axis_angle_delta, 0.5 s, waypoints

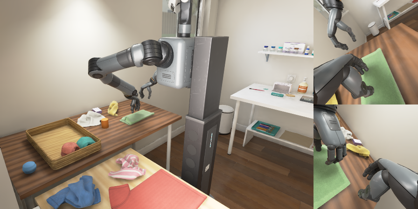R 513 -178 859, 0 1 -100, 90 44 0, 39, tips 17 19 124, 26 75 125, 6 75 125, -15 75 121. L 463 -11 807, -3 5 -100, -30 95 6, 47, tips 17 -15 123, 26 -79 125, 6 -78 125, -15 -79 121. Base. Camera -560 910 1378, 61 -70 -36, -75 -66 2

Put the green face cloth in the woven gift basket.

right position: 0.2 -0.5 0.2; rotation: -0.02 -0.01 1.00 6.0; thumb: 0.0 0.0 0.0; index: 0.0 -0.1 0.0; middle: 0.0 0.0 0.0; ring: 0.0 0.0 0.0
left position: -1.1 -1.7 -2.6; rotation: -0.16 -0.06 -0.99 16.4; gripper: 5.5; thumb: 0.0 0.5 0.0; index: 0.0 -0.4 0.0; middle: 0.0 -0.4 0.0; ring: 0.0 -0.4 0.0
base: 0.0 0.0 0.0
